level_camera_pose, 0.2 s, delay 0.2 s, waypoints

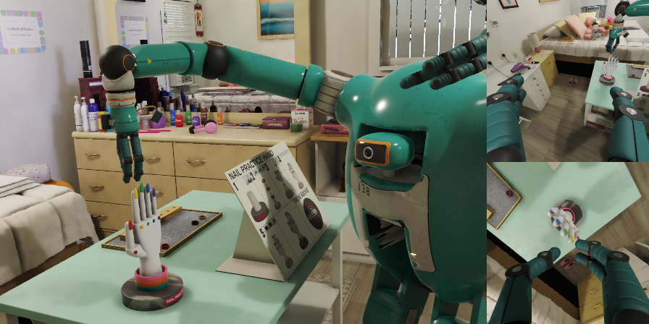R -259 257 1048, 0 100 4, 45 3 -89, 22, tips 0 -20 145, 12 19 147, -12 18 147. L 246 55 701, -93 37 3, 9 15 99, 126, tips 0 75 145, 12 -74 147, -12 -74 147. Base. Camera 564, -1 23 97, 100 5 0
R435564512500600504545503411022t500500500i500500500m500500500 L561514425407537503509515599126t500500500i500500500m500500500 B500500500

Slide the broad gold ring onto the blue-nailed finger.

R435564512500600504545503411094t500458504i500543503m500542503 L561514425407536502508516598126
